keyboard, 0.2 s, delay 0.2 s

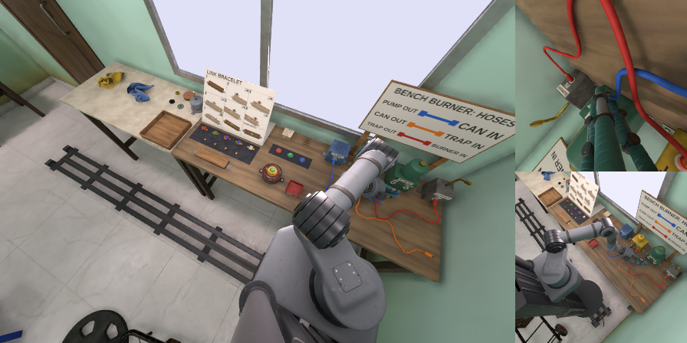R 653 829 331, 90 43 1, -43 90 -1, 17. Base. Head 28 62. Camera 874, 0 88 47, 100 0 0

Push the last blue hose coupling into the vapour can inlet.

> r3 w1 q8 x17
